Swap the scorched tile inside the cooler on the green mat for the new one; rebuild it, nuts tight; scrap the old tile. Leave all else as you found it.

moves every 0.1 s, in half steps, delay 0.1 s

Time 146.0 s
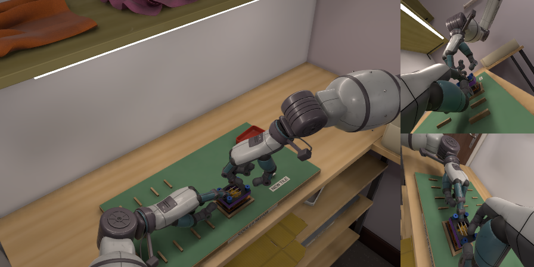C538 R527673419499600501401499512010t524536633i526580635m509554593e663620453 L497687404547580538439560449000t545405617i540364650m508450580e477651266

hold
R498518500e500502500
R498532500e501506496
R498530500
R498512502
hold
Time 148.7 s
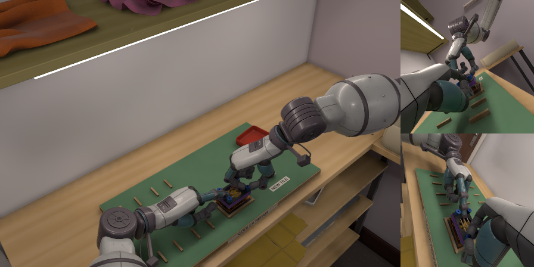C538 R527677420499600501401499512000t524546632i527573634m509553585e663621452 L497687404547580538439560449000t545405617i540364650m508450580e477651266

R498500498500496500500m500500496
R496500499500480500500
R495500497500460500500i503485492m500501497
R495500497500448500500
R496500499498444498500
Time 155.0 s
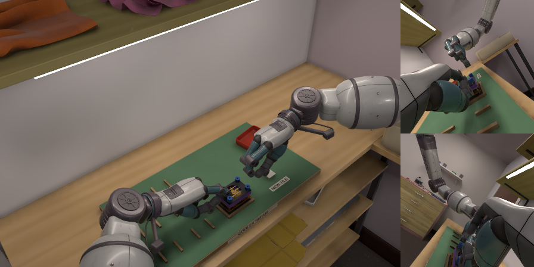C538 R529664417450576459443435449010t524536634i526580635m509554592e679628445 L498683405538587531433549445000t545405617i539371652m508450580e472645268

Li498504502
R498502502500500500500 Li499503501
Li499503501
Li499503501
Rt505502501i499505502m500500502 Li499500501
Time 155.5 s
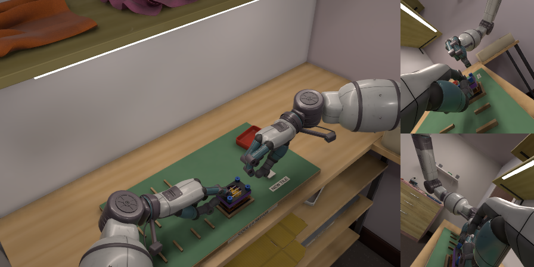C538 R529663417448575458443434451010t524536634i526580635m509554592e680629444 L498684405539586532433551445000t545405617i540369651m508450580e473646268

Rt531517502i499524510m499499519 Li499499500
Rt553538493i500565505m497536555 Li499498500
Rt555558477i508580490m497600553
Rt530567462i509570475m499626518 Li499498500
Rt498559461i511537477m501596484
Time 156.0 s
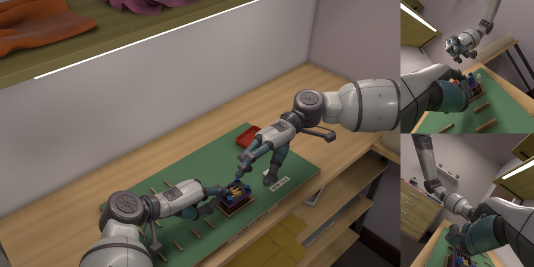C538 R529663417448575458443434451024t575569630i526639643m506587648e680629444 L498685406539587531433550445000t545405617i540363650m508450580e473646268

Rt486538473i507513489m501542477 Li499503501
Rt488516488i502498502m500509492 Li498505502
Rt496493506i493471524m499474515 Li498507502
Rt493472517i488432536m499416519 Li498507503
Rt481455517i490401528m501381479 Li498508503
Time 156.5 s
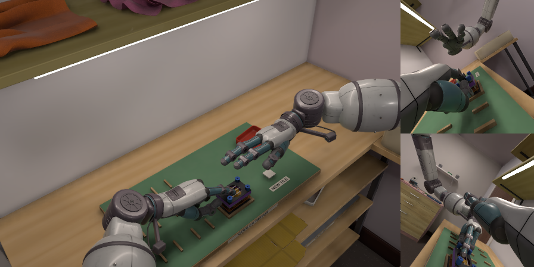C538 R529663417448575458443434451026t575626592i535669629m506677637e680629444 L499685406537588531432548445000t545405617i541360648m508450580e473646268

Rt465445504i497412509m503404446 Li498509504
Rt464454497i501447497m503454444 Li497510504
Rt475472493m501491472 Li497510504
Rt488487497i500497498m500499491 Li497511504
Rt488490496m500500497 Li497512504
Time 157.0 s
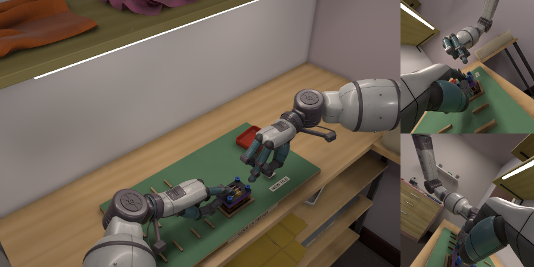C538 R529663417448575458443434451000t544565606i526556652m508555596e680629444 L499685406537588531432548445000t545405617i541360648m508450580e473646268

R500516502t489493494i499506500
R501540504t492496495i498507501 Li497512504
R499552504t497497498i499504501 Li497512504
R498544502500502500500i499501501
R502524508t498498499i499504502e500504498 Li497513504
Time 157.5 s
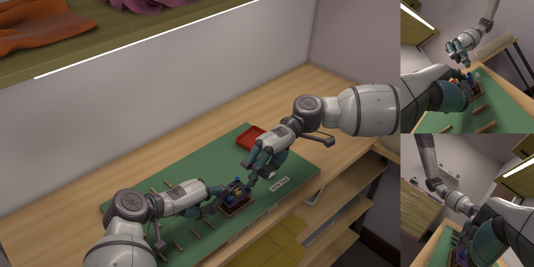C538 R530669417448575458443434451000t532556601i526563653m508555593e680632442 L499685406537588531432548445000t545405617i541362649m508450580e473646268

R505512517t499500499i499503501
R503504526t499501499i500497500 Li496513505
R491504528
R480504522 Li497513505
R472504512
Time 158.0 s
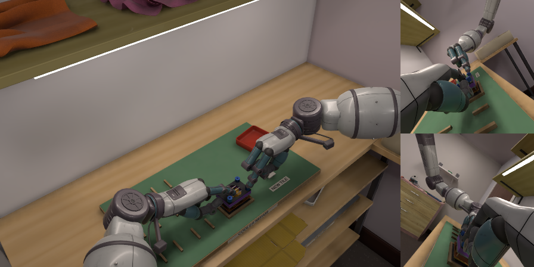C538 R530672421448575459443433452000t530555600i525566655m508555593e679633442 L500685406537588531432548445000t545405617i540363649m508450580e473646268

R473506497500500498500i501495498
R479508486i501494498 Li497514504
R490508478i501494498
R503508475
R514512479i501496499e518496497 Li497514504
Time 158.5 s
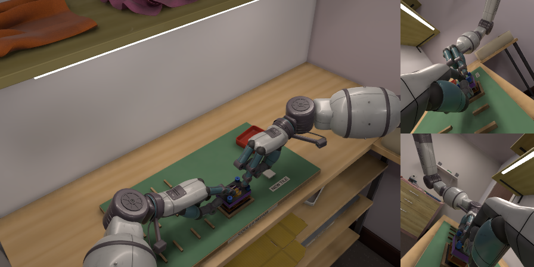C538 R525671420448575459443434452000t530555600i526557652m508555593e675634442 L500685406537588531432548445000t545405617i540363649m508450580e473646268

R522512488
R522510500i501497498 Li497514505
R517510515i500497498
R507506525i500496498 Li497515505
R494506530i499500500
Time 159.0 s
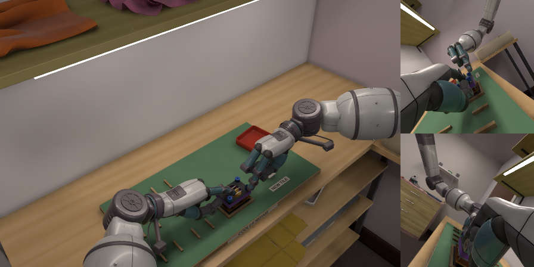C538 R530672418448575459443434452000t530555600i526561654m508555593e680633442 L499685406537587531432548445000t545405617i540363649m508450580e473646268

R482506522i500501500
R472506512i501492497
R473506497i502490496
R479506486i500496499e484502503 Li497515505
R490510478i501496498e496500501
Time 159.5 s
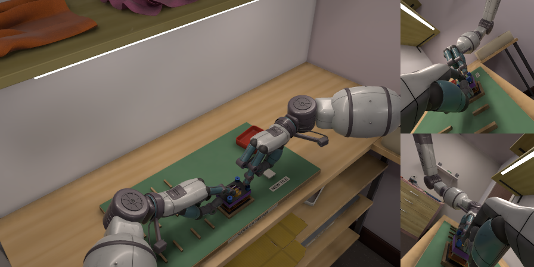C538 R527671422448575458443433452000t530555600i526558652m508555593e676634442 L500685406537588531432548445000t545405617i540363649m508450580e473646268

R501512475i501495498e508502498
R513512481i501494497e517502495
R522512490i501495498e523500493
R524510499i501493497e521498494
R519510515e516498497 Li496516504
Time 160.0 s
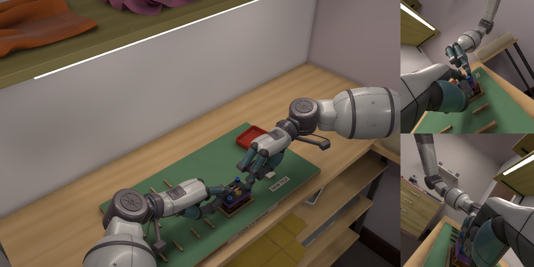C538 R528671418448575459443434452000t530555600i527556652m508555593e678633442 L499685406537587531432549445000t545405617i541363650m508450580e473646268

R507508525e504500499
R494506534i503486494e493500503
R482506534i502487495e483500505
R473504528i503486494
R473510507i502488494
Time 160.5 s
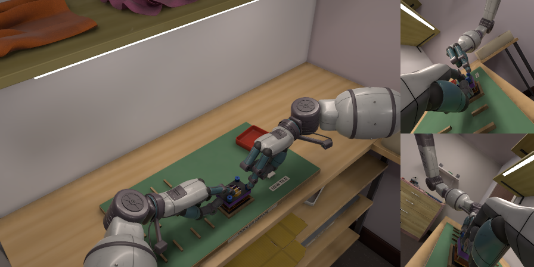C538 R529671420448574458443433452000t530555600i526556652m508555593e678633442 L500685406537588531432548444000t545405617i538364649m508450580e473646268

R477512486i502490495
R490516478i501490495 Li498515504
R501518473
R512520477i500498499 Li498515505
R520518480
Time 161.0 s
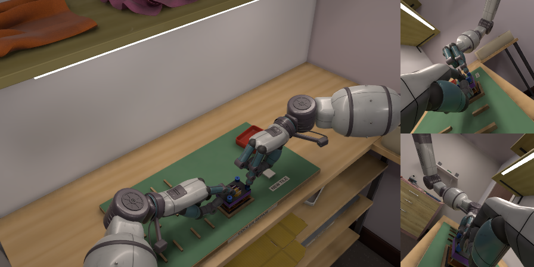C538 R526670420448575459443434452000t529554600i528547648m508555593e676633443 L500685406537588531432548445000t545405617i540364649m508450580e473646269

R524518487i500497499 Li496515505
R524518499e518498497
R513514516i498495498 Li496516505
Ri499502501 Li497517505
Ri499504502
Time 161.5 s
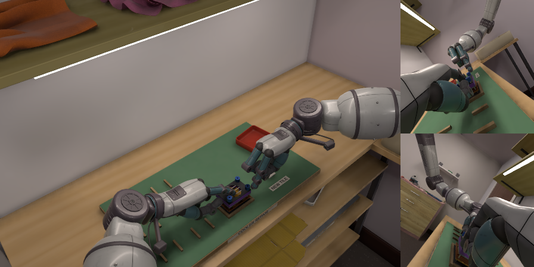C538 R531672420448575459443434452000t529553600i527552651m508555593e680633442 L500685406537588531432548445000t545405617i540363649m508450580e473646268

Ri499504501
Ri499504502 Li496516505
R496500501
R489500508i499505502
R483502516i499506502
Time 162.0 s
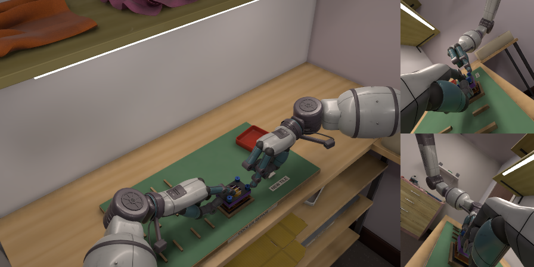C538 R531672420448575459443434452000t530554600i526556652m508555593e680632442 L500684406537588531432548445000t545405617i540364650m508450580e473646268

R474502513
R470502504i499507503
R473504489i498509503 Li497515504
R479506476i498512504 Li497514504
R493504465i498510503
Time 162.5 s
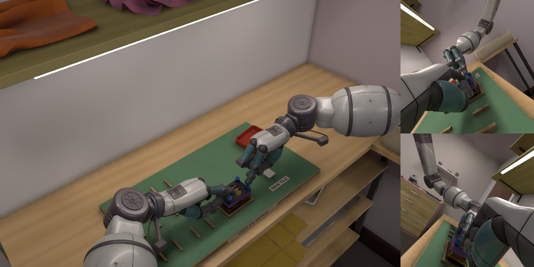C538 R527672423448575459443434452000t530554600i527555652m508555593e676634442 L500684406537588531432548445000t545405617i540365650m508450580e473646268

R509504464i499507502e514498497
R523504481i499505501
R527500501i499503501 Li496515505
R522502518i500501500
R511502524i500498499
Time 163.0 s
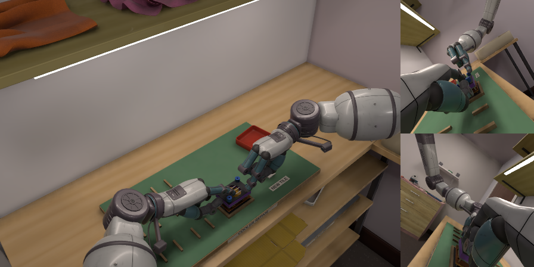C538 R529672417448575459443434452000t530555600i525564655m508555593e679633442 L500685406537588531432548445000t545405617i540364650m508450580e473646268

R497504527i501496499
R487504525
R477506517i500498499
R472506503i500496499
R474506491e480502504 Li497515504
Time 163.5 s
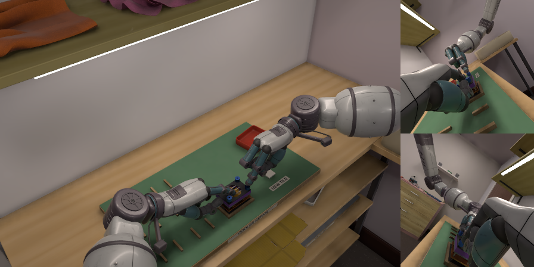C538 R529671422448575458443433452000t530555600i526562654m508555593e678633442 L500685406537588531432548445000t545405617i540364650m508450580e473646268

R482508481i501496499e488500502
R496508478i501496499e502500500
R508510478i500499500e513502495
R518510486
R521508494i500499500 Li497515504
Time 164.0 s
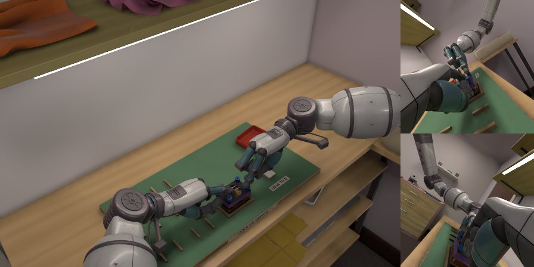C538 R526671418448575459443434452000t530555600i526559653m508555593e677633442 L500685406537587531432548445000t545405617i540364649m508450580e473646268

R518508511
R512506522
R499506527i500496499
R487506527 Li498515505
R476506515i501494498
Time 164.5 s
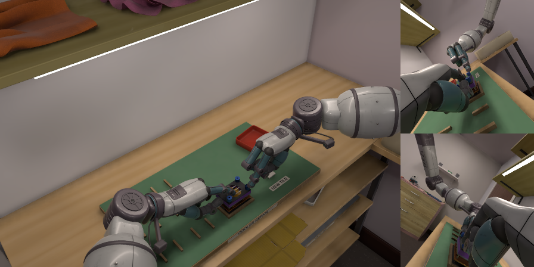C538 R530671420448575458443434452000t530555600i525562654m508555593e680633442 L500685406537588531432548445000t545405617i540364649m508450580e473646268

R470506504
R473506489e481502506
R482508479 Li497515505
R497508474
R510510476i500498499
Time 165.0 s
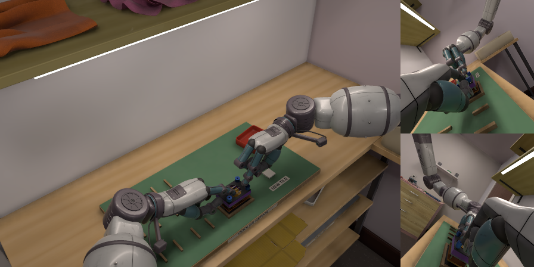C538 R525671420448575458443434452000t530554600i526559653m508555593e675633443 L500685406537588531432548445000t545405617i541364649m508450580e473646268

R520510486
R524510495i500498499
R521508512i500498499
R513506524 Li496516505
R499506529
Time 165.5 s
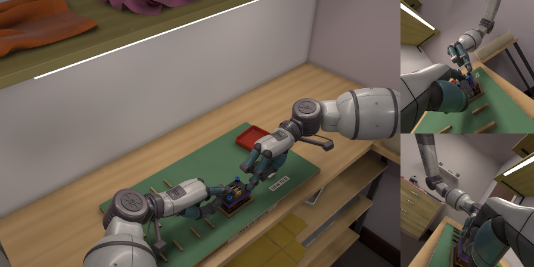C538 R530671418448575459443434452000t530554600i526560654m508555593e680633442 L499685406537587531432548445000t545405617i540364650m508450580e473646268

R487504527i500498500e485496507
R485492519i500499500
R489482506i500499500 Li497515504
R499478482
R506480466i500501500
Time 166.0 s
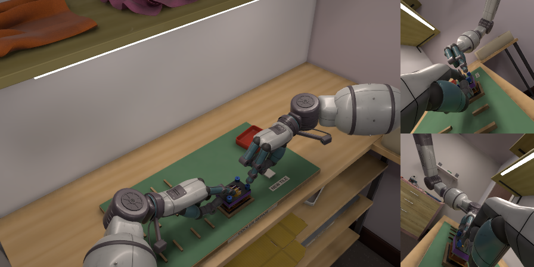C538 R529669422448575458443434452000t530554600i526559654m508555593e678632443 L500685406537587531432548445000t545405617i540364650m508450580e473646268

R504490471
hold
hold
R498502502
hold
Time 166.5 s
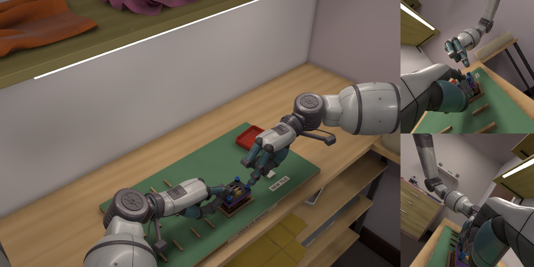C538 R530666417448575459443434452000t530554600i526559654m508555593e680631443 L500685406537588531432548445000t545405617i540364650m508450580e473646268

R494502509
R482502522500502500500e483500505
R470502534e473500507
R467502541500502500500e467502508
R472504534e473504505
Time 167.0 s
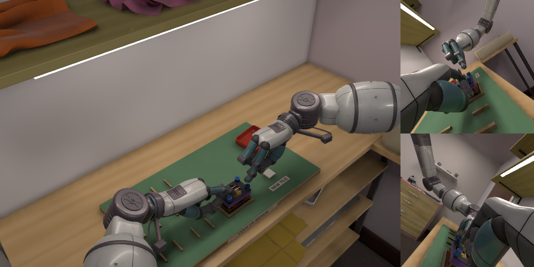C538 R527666421448575459442434452000t530554600i526559654m508555593e678631444 L500685406537588531432548445000t545405617i540364650m508450580e473646268

R485502519500502500500
Li497515505
hold
R498504502
R498506502
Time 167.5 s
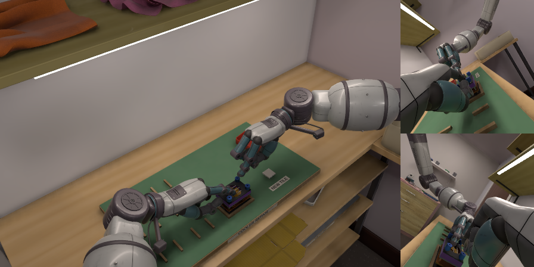C538 R524666425447575459442434453000t530554600i526559654m508555593e674631444 L500685406537588531432548445000t545405617i540364650m508450580e473646268

R496516503
R498528500
R498532500
R498528502
R502516512 Li497516504
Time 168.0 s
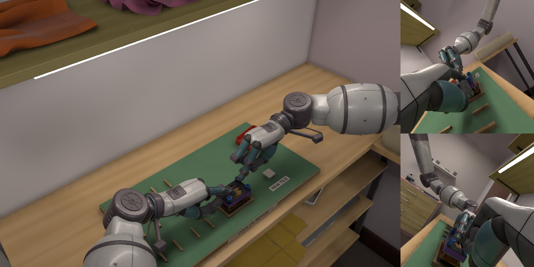C538 R523670425447575459442434453000t530554600i526559654m508555593e673634443 L500685406537588531432548445000t545405617i540363650m508450580e473646268

R506508521
R499504529i500501500
R488504531e485496507
R476506521e475498509
R469508508i499501500
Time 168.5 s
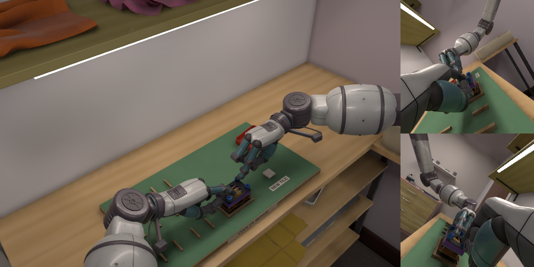C538 R524671428447574459442433453000t530554600i526560654m508555593e672634443 L500685406537588531432548444000t545405617i540365649m508450580e473646268

R472508491
R480510481 Li497515505
R495510476
R508510476 Li497515505
R518510486
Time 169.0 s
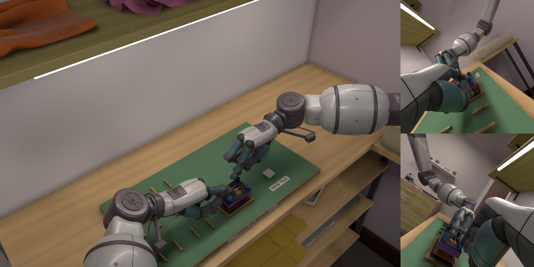C538 R519671427447575459442433453000t530554600i526560654m508555593e669635443 L500685406537588531432548445000t545405617i540364649m508450580e473646268

R524506497
R523504514
R515504524i500498499e511490502
R502504530 Li497516505
R488506531i500497499
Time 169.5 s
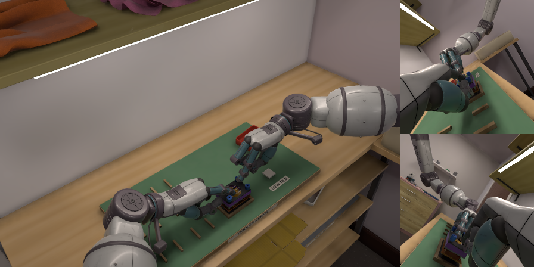C538 R524672426447575459442433453000t530554600i525562654m508555593e673634443 L500685406537588531432548445000t545405617i540364649m508450580e473646268

R477508519
R471508506i499500500
R471508489i500500499
R480508480
R497508474
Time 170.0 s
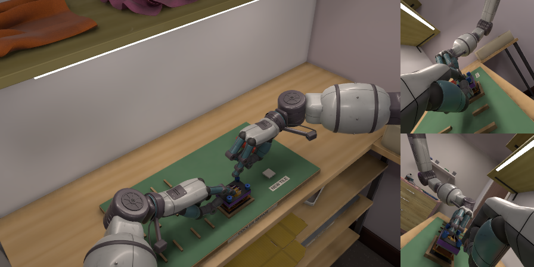C538 R520671429447575459442433453000t530554600i526560654m508555593e669635443 L500685406537588531432548445000t545405617i540364650m508450580e473646268

R510508476
R520508486e524494499
R524506499i499500500
R523504514
R515504526i500499499
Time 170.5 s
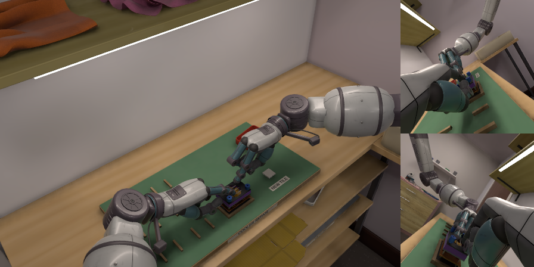C538 R522672425447575460442434453000t530554600i526561654m508555593e672634443 L500685406537587531432548445000t545405617i540364650m508450580e473646268

R502504530i500496498
R487506529
R475506519i500498499
R471508508
R474510491
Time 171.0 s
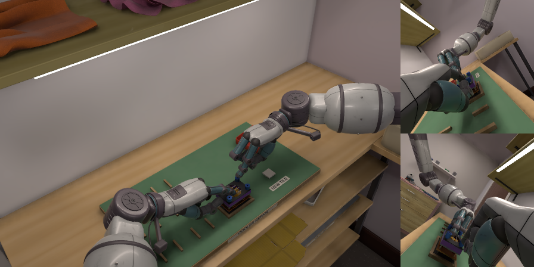C538 R522671429447574459442433453000t530554600i526560654m508555593e671634443 L500685406537588531432548444000t545405617i540364650m508450580e473646268

R482510479
R495510474e504500499
R508510476i500501500e514496499 Li497515504
R520508488
R526508497i500501500
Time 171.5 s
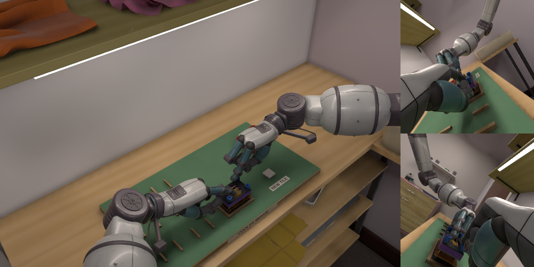C538 R520671425447575460442434453000t530554600i526560654m508555593e670634443 L500685406537587531432548445000t545405617i540364650m508450580e473646268

R519506502
hold
hold
hold
R503504514
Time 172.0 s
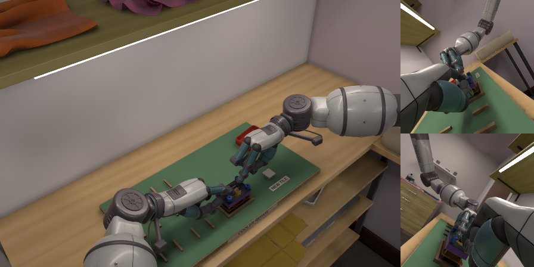C538 R523672425447575460442434453000t530554600i526561654m508555593e673634443 L500685406537588531432548445000t545405617i540364649m508450580e473646268

R505502524i499501500
R500502531 Li497515505
R488504531
R473506519i499503500
R466508505i499504501
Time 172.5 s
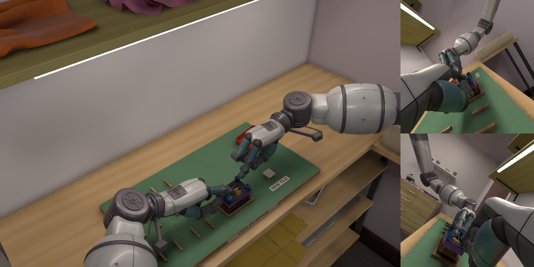C538 R524671429447575459442433453000t530554600i526560654m508555593e673634443 L500684406537588531432548444000t545405617i540364650m508450580e473646268

R471506487i499505501
R481508475i499506501e490502502
R497508472
R510506476
R520504488
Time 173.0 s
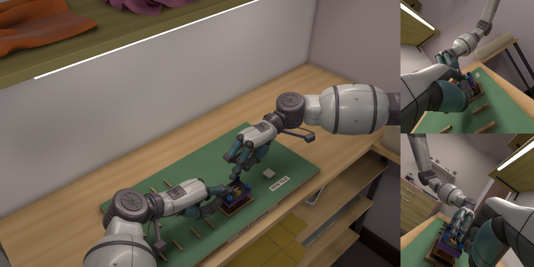C538 R519671426447575459442434453000t530554600i525562654m508555593e669635444 L499685406537587531432548445000t545405617i540363650m508450580e473646268

R524502499i499503500
R521502514i499503500
R513502524
R499504529
R487504529
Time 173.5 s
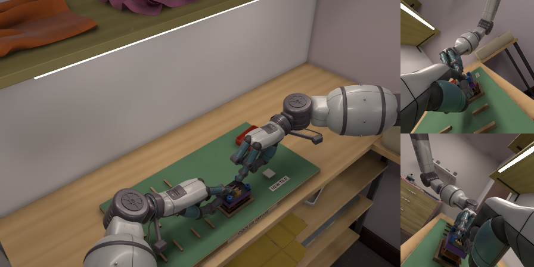C538 R524671426447575459442433453000t530555600i525564655m508555593e673634443 L500685406537588531432548445000t545405617i540363650m508450580e473646268

R475506519i499501500 Li498516504
R471506506e475500507
R474508493i499501500e480500504
R482508483i499501500e490502502
R495508476e504504497
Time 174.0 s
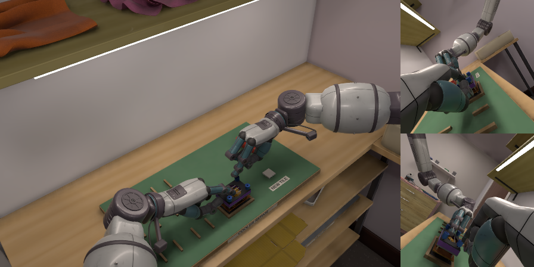C538 R520671429447575459442433453000t530555600i525562654m508555593e669634444 L500685406537588531432548444000t545405617i540364649m508450580e473646268

R508508476e513502495
R518504488
R524502499
R521502514i499501500
R513502524 Li497515505
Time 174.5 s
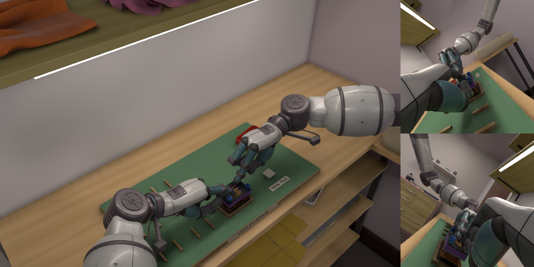C538 R522671425447575460442434453000t530555600i525562654m508555593e672634443 L500685406537588531432548444000t545405617i541364649m508450580e473646268

R498504529
R485504527 Li497515505
R473504518
R466506505
R469508488i499505501e476504505
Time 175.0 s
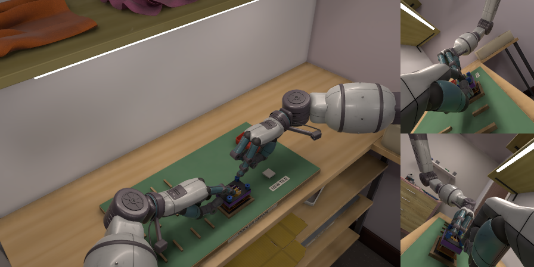C538 R523671430447575459442433453000t530554600i526559653m508555593e672634443 L500685406537588531432548444000t545405617i540364650m508450580e473646268

R479506476e488502502
R496506470i499504501e504502499
R511504475i499504500e516500497
R522504488
R524500499
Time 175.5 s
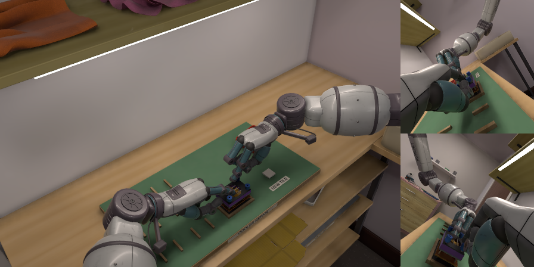C538 R520671425447575460442434453000t530554600i525562654m508555593e670635443 L499685406537588531432548445000t545405617i540363649m508450580e473646268

R515490505
R505478505 Li497516505
R498474500i499502500
R496480501i500499500
hold
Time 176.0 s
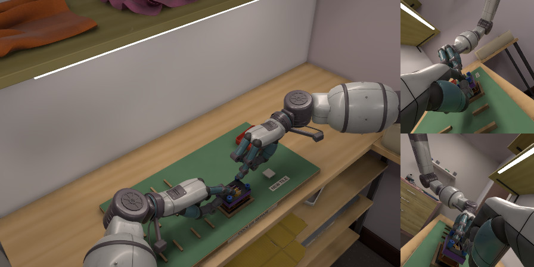C538 R523668425447575460442434453000t530554600i525562654m508555593e674633444 L500685406537588531432548445000t545405617i540364650m508450580e473646268

R498498502i500499500
hold
hold
R499500504505514485500i500499500 L498500500i496517505
R497500507512528469500e520418539 L496486499e483478497
